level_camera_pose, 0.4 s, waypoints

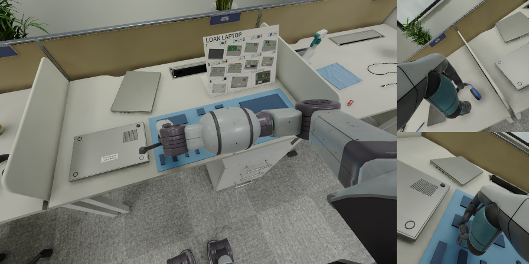R -150 638 351, -14 99 2, -25 -5 97, 0, tips 24 44 133, 27 72 136, 9 55 79. L -675 370 92, -1 100 0, 29 0 -96, 20, tips 21 -30 153, 22 -86 154, 9 -54 93. Base. Head -17 58. Camera 1435, 0 85 53, 100 0 0
R462659338486599502475495597000t500500500i500500500m500500500 L331592273499600500529500404020t500500500i500500500m500500500 B500500500 E500500

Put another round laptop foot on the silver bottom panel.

R444661325486599502475494597000t501504498i500496498 L331592273499600500529500404019
